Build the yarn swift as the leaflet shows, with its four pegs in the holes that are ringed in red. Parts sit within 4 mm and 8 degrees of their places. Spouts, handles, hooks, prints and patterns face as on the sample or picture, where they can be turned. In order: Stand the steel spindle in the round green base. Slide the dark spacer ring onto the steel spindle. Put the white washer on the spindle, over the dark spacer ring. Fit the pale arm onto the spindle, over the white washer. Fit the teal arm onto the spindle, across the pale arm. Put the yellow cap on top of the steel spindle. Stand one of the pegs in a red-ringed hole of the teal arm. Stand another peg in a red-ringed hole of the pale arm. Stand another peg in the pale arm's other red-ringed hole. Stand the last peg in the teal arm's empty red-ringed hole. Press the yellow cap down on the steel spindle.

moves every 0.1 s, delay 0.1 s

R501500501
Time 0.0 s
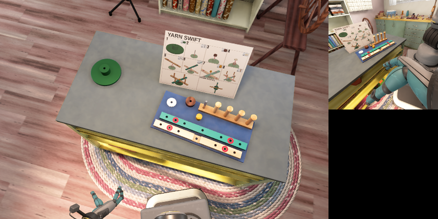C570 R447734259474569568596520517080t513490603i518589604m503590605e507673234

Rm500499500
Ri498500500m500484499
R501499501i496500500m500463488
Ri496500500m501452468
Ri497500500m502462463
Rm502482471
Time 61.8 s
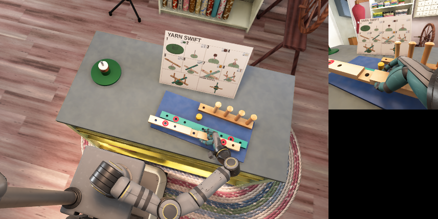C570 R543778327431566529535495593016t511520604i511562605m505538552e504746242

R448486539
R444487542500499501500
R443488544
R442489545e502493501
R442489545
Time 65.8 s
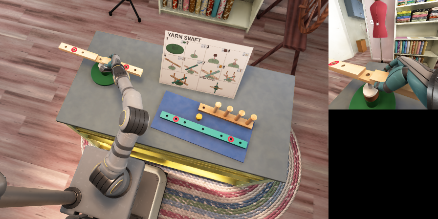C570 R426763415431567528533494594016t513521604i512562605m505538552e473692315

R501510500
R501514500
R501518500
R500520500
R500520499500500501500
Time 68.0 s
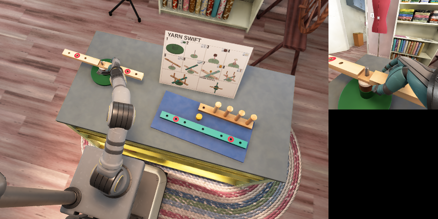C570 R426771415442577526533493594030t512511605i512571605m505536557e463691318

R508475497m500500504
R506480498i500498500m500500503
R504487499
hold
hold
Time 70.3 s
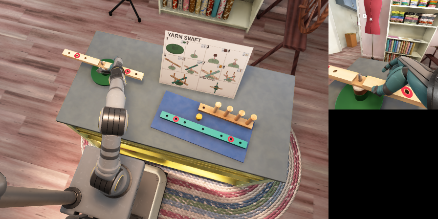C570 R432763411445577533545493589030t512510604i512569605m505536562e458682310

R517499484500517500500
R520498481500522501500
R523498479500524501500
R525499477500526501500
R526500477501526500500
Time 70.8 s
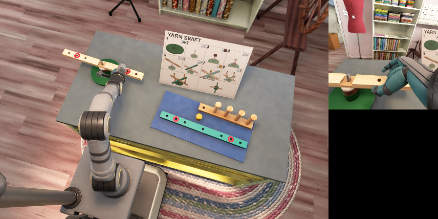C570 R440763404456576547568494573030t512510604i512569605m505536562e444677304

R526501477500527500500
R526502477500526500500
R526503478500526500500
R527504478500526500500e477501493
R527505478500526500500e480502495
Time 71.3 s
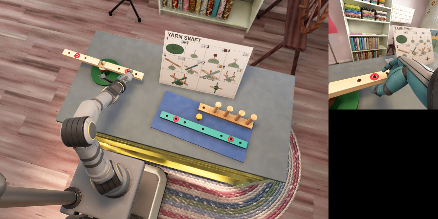C570 R450763397473576560588494547030t512510604i512569605m505536562e436676300

R526505478500526500500e485503497
R526505478500526500500e490502500
R527506478500527500500e493503502
R527506478500527500500
R527507479500526500500
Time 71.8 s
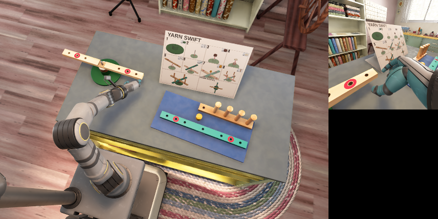C570 R463765388499575566599494509030t512510604i512569605m505536562e430677299

R527506479500526500500
R528506479500526500500
R528506479500526500500
R528507479500526500500
R528507480501526500500
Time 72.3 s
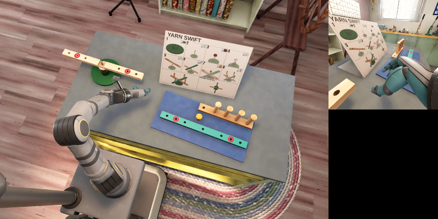C570 R475768379522575563596494473030t512510604i512569605m505536562e429679302

R529507480501526500500
R529507480501526500500
R529507480500526500500
R529507480500526500500
R530507479500526500500
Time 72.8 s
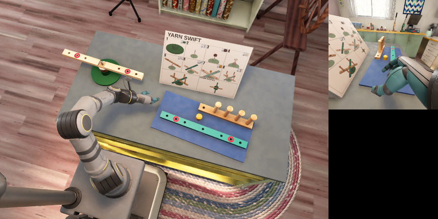C570 R487770371543574551580494440030t512510604i512569605m505536562e430683309

R530507479500525500500
R530507480500525499500
R530507480501525499500
R530507480501526499500e510516520
R531507480501526500500e512517520
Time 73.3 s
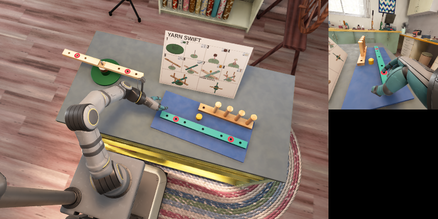C570 R500773362559573533554495416030t512510604i512569605m505536562e433688316

R531507480500526500500
R531506480500526500500
R531506480500525500500e528516516
R531506480500525499500e536514514
R531507480500525499500e542514511
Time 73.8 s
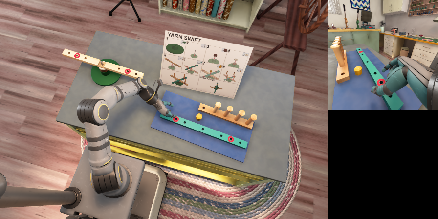C570 R512776355567573513524495403030t512510604i512569605m505536562e439694323

R531507480500526499500e546515508
R531507480500526500500e547517506
R531506481501525500500e548518503
R531507481500524500500e545520501
R530509482500522499500e543522499
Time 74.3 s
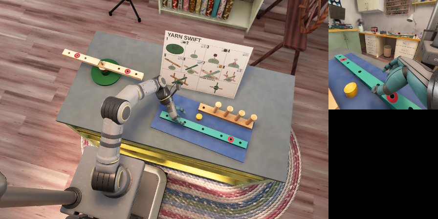C570 R524779346568573488488495401030t512510604i512569605m505536562e457700327

R526510484500519499500e538522498
R522510487500515499500e532519496
R516509491e523514496
R510507494500505500500e516509497
hold
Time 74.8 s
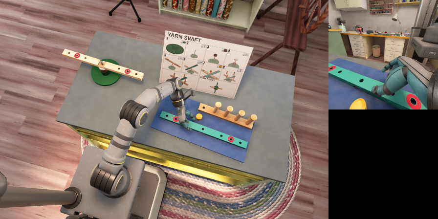C570 R534783340564572473466495406030t512510604i512569605m505536562e472708326

R502502499
hold
R501500500
hold
hold
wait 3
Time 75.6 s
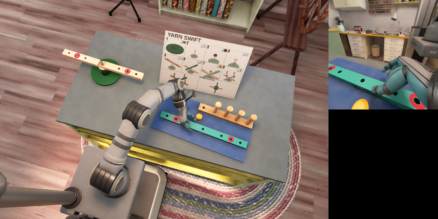C570 R535783340564572472465495407030t512510604i512569605m505536562e474709326

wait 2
R502505500
R505510500
R509519500
R512523500
R510521500
R507515500
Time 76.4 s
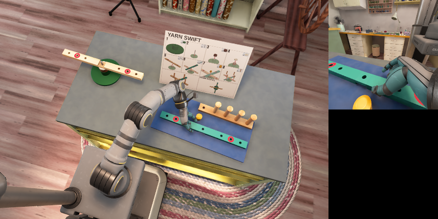C570 R537788340564572472465495407030t512510604i512569605m505536562e476714327

R504508500501499500500
hold
hold
R500501500500500500500t500503500i500497500
Rt500505500i500495500
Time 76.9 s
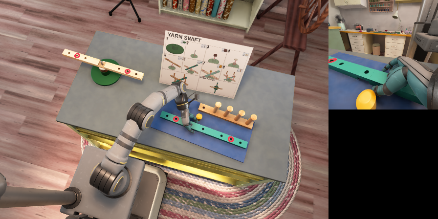C570 R539792340564572473465495406030t512510604i512569605m505536562e477717327

Ri500495500
Rt500505500i500495500
Rt500504500i500495500
Rt500504500i500494500
Rt500499500i500494500
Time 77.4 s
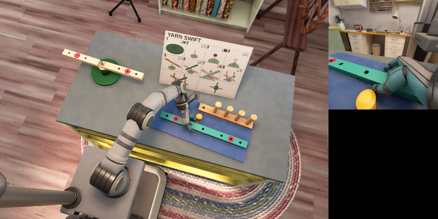C570 R539792340564572472465495406022t512515605i513562605m505536562e477717327

Rt500501500i500499500
Rt501512498i502489497
Rt502524494i503479493m500500498
Rt503531490i504472489m500500497
hold
Rt503531490i504472489m500500497
hold
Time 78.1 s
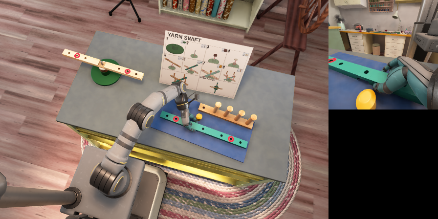C570 R539792340564572473465495406018t513517604i515558605m505537559e477717327

Rt502531489m500500497
hold
hold
Rt503530490m500500498
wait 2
R501499499m500501498
R501498500
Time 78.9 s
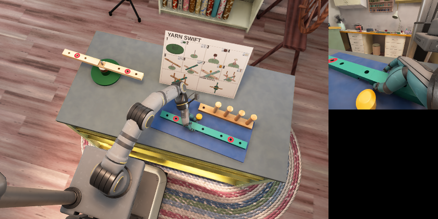C570 R539792340564572473465495406017t513517605i512558605m505537554e477717327

R500494500500500499500
R500490500499500498500t502523493i504478493
R500484500499500497500t501515496i503486496m500500499
R499480500498500496500t501514497i503487497
R497477500499499496500t501516496i502485496
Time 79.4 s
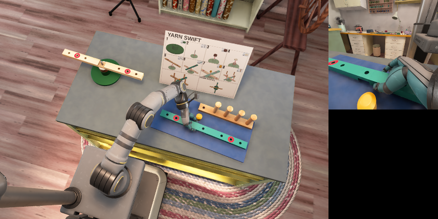C570 R539789340565571472465495406019t512517604i513559605m505538553e477716327

R492476500498498496500t502519496i502482495
R483476500499497496500t502523494i502480493
R474478501499495497500t503525493i504477492
R462481502499493497500t503528491i504475490
R451483503499490498500t504531490i505472489
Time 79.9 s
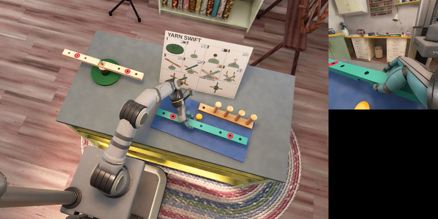C570 R533779340570567474469496405019t512517604i513558605m505538552e472707326

R441486505499488499500t504531489
R434487506499485500500
R431488508500484500500
R429488510500482500500
R430487513500482500500
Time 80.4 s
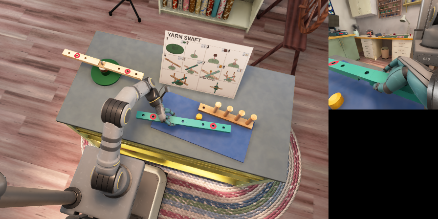C570 R509774342574566488488496401018t512517604i512558605m505538552e459693322

R431487516500480500500
R432487519499480500500
R433486521499479500500
R435485524500478500500
R437484527500477500500
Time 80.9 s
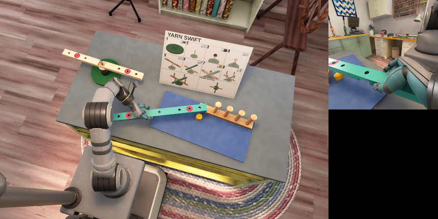C570 R480769350575566509516495401018t512517604i512558605m505538552e446686317

R439484529500477500500
R440484532500477500500
R441484534500476500500
R443484537500476500500
R445484540500476500500
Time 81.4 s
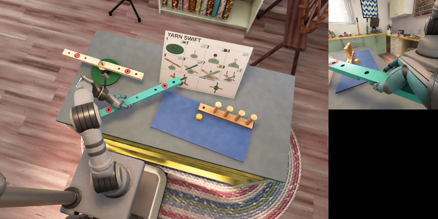C570 R452762364566566535550495414018t512517604i512558605m505538552e434686315

R447485543501476499500
R450488546501475500500
R452490548501475500500
R455493551500475500500
R458496554500475500500
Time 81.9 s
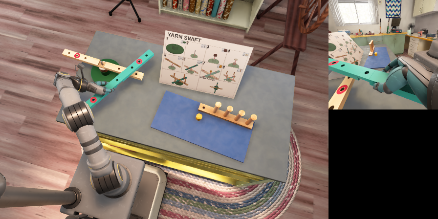C570 R433757381553566553574495433018t512517604i512558605m505538552e428690317

R463500555501476500500
R468504554501477500500
R473508548501480500500
R479510541501483500500
R486511531501487500500
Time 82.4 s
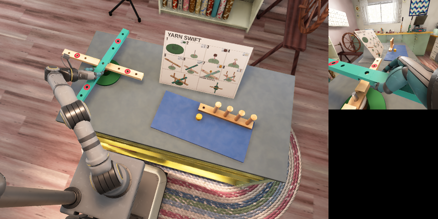C570 R416759403533566568592495461018t512517604i512558605m505538552e421702323

R491511522501491500500
R496509513
R499507506
hold
R502501501501499500500
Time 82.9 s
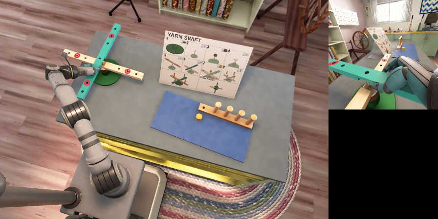C570 R413763409527566570595495468018t512517604i512558605m505538552e419707325

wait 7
R501499499
hold
hold
R501498499
hold
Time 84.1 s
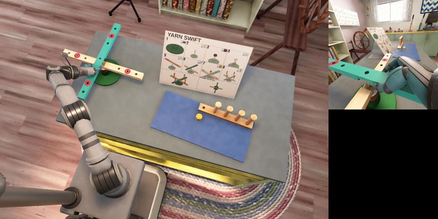C570 R413763409527565571595495469018t512517604i512558605m505538552e419707325

hold
hold
R501501500499500500500
R501504500498500500500
R501507500497500500500t503530489
R501508500496499500500
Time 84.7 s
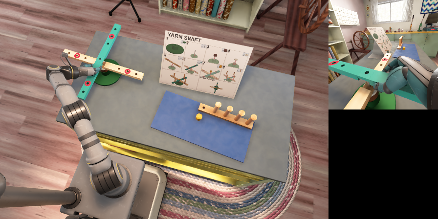C570 R413764409527566570595495469018t512517604i512558605m505538552e419707325

R501508499
R501508499
R500509499
R500510500
R500510500
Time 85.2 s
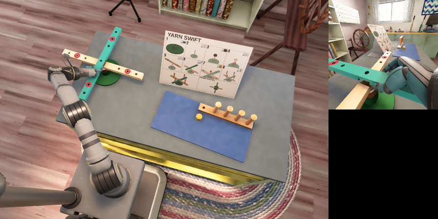C570 R413768409526569568595494470018t512517604i512558605m505538552e419709326

R501508500
hold
hold
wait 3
R500500500
R500501500
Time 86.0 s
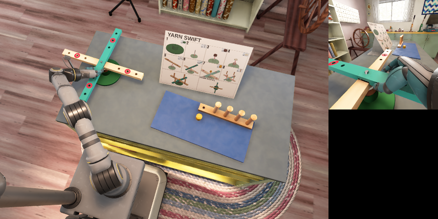C570 R413770409526569568595494470018t512517604i512558605m505538552e419711326

R500502500
R500503499
R501504499
R501505499
R501505500
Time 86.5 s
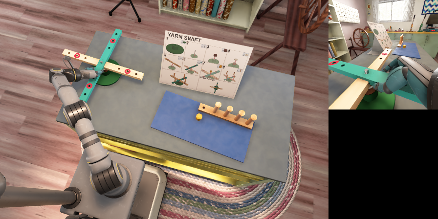C570 R413772409526569568595494470018t512517604i512558605m505538552e419712326

R501505500
hold
hold
hold
hold
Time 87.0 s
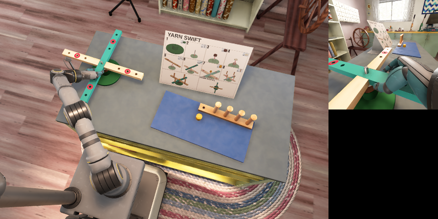C570 R413774409526569568595494470018t512518604i512558605m505538552e418713327

hold
R501500500499500501500t501516497i503485496
R501500500498501501500t499500500i500499500
R501499500495501502500t500499500i500501500
R500498500493500502500t500499500i499502500
R501498501491500503500t500499500i500502500
R501497501490500504500t500498500i500502500
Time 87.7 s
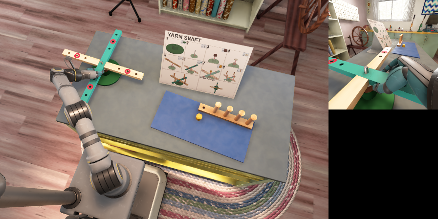C570 R413774409526572565595494469021t512515605i512561606m505538552e419713327

Rt500493499i500508499m500499504
Rt500494500i500507500m500498506
Rt500496500m500498506
Rt500499500m500500505
Rt500501500m500501505
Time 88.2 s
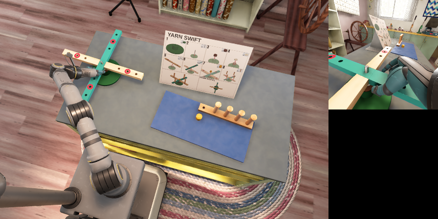C570 R413773409523578558595494470030t512509604i512569605m505536557e420714328

hold
hold
R500497499
R500494498
R500488496
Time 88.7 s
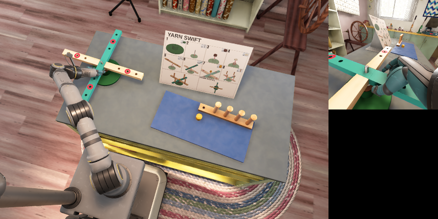C570 R413773409523578558595494470030t512510604i512569606m505537562e420714328

R501483494500501500500
R507478490
R515477486501502500500
R528480480501503500500
R540486475502505499500
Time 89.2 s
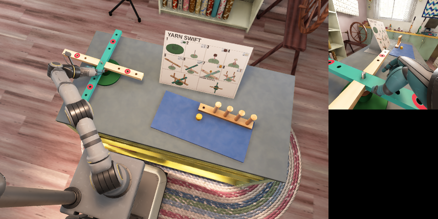C570 R415766406524578558595494469030t512510604i512569606m505537562e423704325

R551493470503507499500t501506500i501495500e523460481
R559498466504508499500t500501500i500499500
R564503464504508499500t501507499i501493499
R566506463504508499500t500498500i500501500
R566508464504508499500
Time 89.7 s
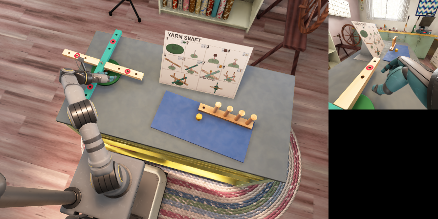C570 R437764394530574560592495460024t513514604i513565605m505537562e433689317

R566510464504508499500
R565511463504508499500
R565512463504507498500
R564512463504507498500
R565512463504507498500
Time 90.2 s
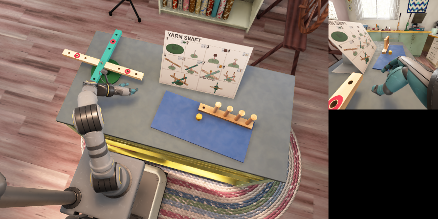C570 R464768380537570561587497451028t513511604i513567606m505537562e441682311

R564511464504507499500
R564511464504507499500
R564510464504507498500
R565510463504507498500
R565509464504507498500
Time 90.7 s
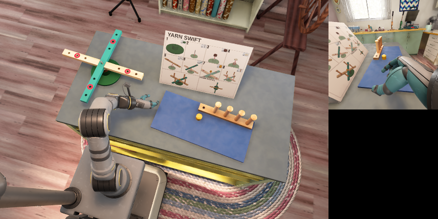C570 R488772367544566561582498443028t513511604i513567606m505537562e447679308

R565509464504507498500
R565508464503507498500
R565508464503507498500
R563509467503507498500
R559511470503506498500
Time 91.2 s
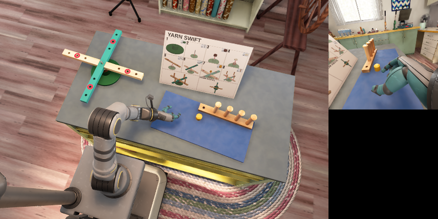C570 R518776352552561560576499435028t513511604i513567606m505537562e456681309

R549512477503505498500
R539512483
R527510490501503499500
R516508496
R508504499
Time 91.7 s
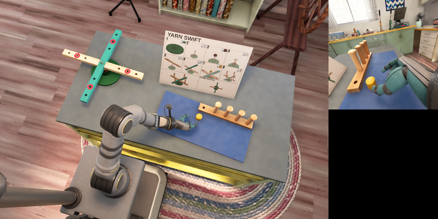C570 R535780345557558559572500430028t513511604i513567606m505537562e463685313

R503502500
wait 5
R500500501
hold
hold
R500500500
hold
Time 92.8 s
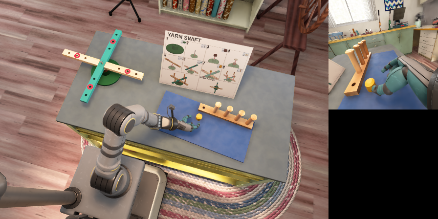C570 R536781345557558558571500430028t513511604i513567606m505537562e464686313

hold
R502503503
R506507506
R511514512501500500500
R515519515
R516520516
R515518515500499500500
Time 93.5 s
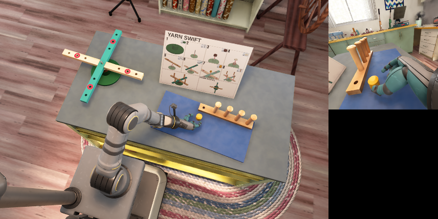C570 R540787349557557559571500430028t513511604i513567606m505537562e466692318

R511513511
R507508507
R504504503
hold
hold
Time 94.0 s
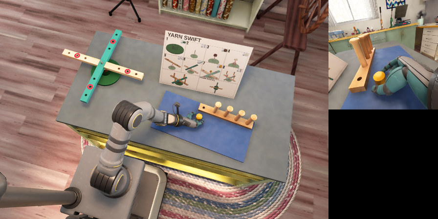C570 R543790352557557559572500431028t513511604i513567606m505537562e468696320

Rt500503500i500497500
Rt500505500i500495500
Rt500505500i500495500
Rt500505500i500494500
Rt500504500i500494500
Rt500504500i500494500
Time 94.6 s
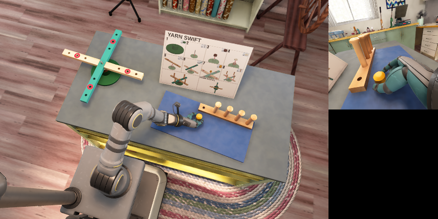C570 R543790352557557559572500431019t513517605i513560606m505537562e468696320

Rt500504500i500494500
Rt500501500i500498500
Rt500505499i500494498
Rt501509498i501490497m500500497
Rt501511498i502489497
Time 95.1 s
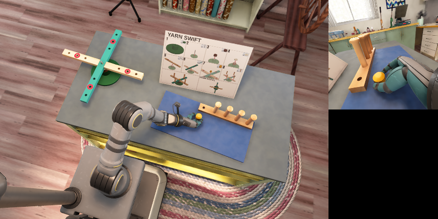C570 R543790352557557559572500431016t513518605i513557605m505537562e468696320

hold
Rt500512497i501489497m500500497
Rt501512497
Rm500500497
hold
